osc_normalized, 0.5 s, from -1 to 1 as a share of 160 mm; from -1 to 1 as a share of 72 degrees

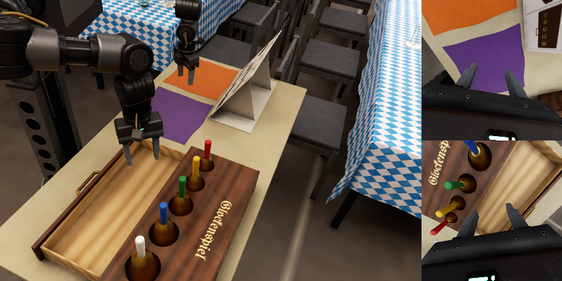R 496 -454 257, 7 -11 -99, -85 -53 0, 62. L 483 101 148, -1 0 -100, 73 -68 0, 63. Base. Camera 729 -1029 922, -7 72 -69, 98 18 8

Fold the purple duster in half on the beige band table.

[-0.168, 0.686, -0.240, 0.020, 0.013, -0.163, -0.12, -0.032, 0.027, -0.123, 0.001, 0.001, 0.096, -0.14, 0.000, 0.000, 0.000]
